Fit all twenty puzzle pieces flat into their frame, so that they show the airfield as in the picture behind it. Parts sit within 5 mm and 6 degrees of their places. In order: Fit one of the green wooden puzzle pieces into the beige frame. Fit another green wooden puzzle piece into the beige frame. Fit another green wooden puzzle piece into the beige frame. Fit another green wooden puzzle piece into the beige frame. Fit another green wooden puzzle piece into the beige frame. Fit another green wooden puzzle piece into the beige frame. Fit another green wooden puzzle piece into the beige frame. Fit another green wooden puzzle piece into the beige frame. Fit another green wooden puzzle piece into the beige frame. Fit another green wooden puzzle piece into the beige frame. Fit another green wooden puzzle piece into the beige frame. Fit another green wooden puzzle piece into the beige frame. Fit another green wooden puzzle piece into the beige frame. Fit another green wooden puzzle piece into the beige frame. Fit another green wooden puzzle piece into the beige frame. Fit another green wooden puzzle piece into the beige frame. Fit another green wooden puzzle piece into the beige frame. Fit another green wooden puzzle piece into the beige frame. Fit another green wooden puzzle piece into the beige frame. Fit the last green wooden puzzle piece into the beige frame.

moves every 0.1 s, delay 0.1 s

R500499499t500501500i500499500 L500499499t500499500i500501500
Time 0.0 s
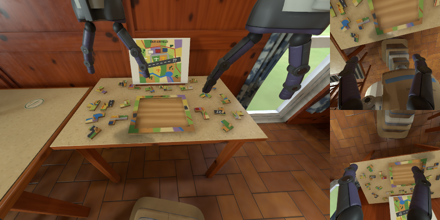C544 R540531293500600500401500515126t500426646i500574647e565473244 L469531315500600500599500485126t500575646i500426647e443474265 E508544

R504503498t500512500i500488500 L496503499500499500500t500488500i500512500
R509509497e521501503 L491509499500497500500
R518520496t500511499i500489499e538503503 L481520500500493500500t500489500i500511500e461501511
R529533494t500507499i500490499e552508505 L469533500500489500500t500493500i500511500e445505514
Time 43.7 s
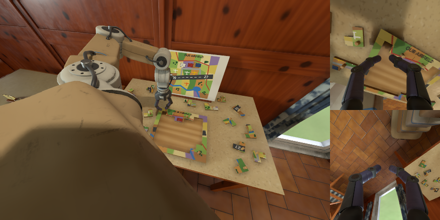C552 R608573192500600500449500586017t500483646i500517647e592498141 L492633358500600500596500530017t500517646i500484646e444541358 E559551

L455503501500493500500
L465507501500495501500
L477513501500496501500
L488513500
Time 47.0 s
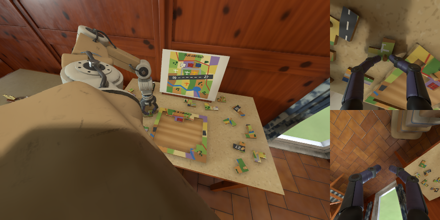C552 R608573192500600500449500586017t500483646i500517647e593498141 L476646358500600500592500538017t500517646i500483646e434541354 E559551

Lt500494499i500504500
Lt500494500i500506500
Lt500496499i500505498
Lt500493497i500511495
Lt500490494i500517492
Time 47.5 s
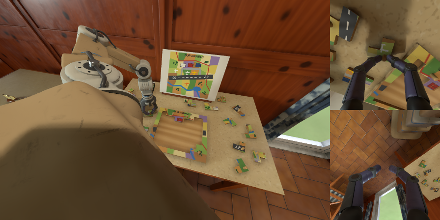C552 R608573192500600500449500586017t500483646i500517647e593498141 L476646358500600500592500538008t500511647i500486647e434541354 E559551

Lt500489494i500517492
L499497499t500489495i500517493
L499486499
L500475498500499500500
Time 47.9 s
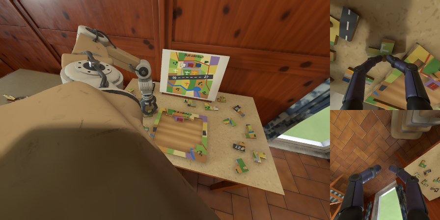C552 R608573192500600500449500586017t500483646i500517647e593498141 L475645358500600500592500538007t500510646i500487646e433541354 E559551

L501472498500494500500
L503475497500487500500
L506482495500475500500
L509489494500464500500
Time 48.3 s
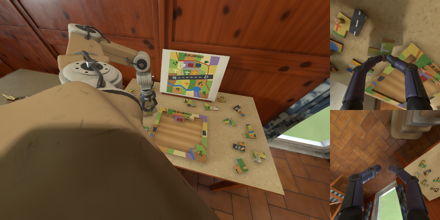C552 R608573192500600500449500586017t500483646i500517647e593498141 L477634357500600500583500557007t500511646i500488647e430539353 E559551

L511493492500458500500
L511495492500456500500
L510497492500456500500
L510498492500456500500
